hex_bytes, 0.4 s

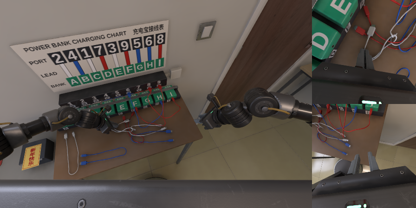R 211 607 322, -34 86 37, 73 0 68, 25. L -236 750 355, 38 88 28, 59 0 -81, 2. Base. Head 0 56. Camera 771, 0 83 56, 100 0 0

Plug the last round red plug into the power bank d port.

800800800800800800C677BD8417C286B800737FFF800800800800800
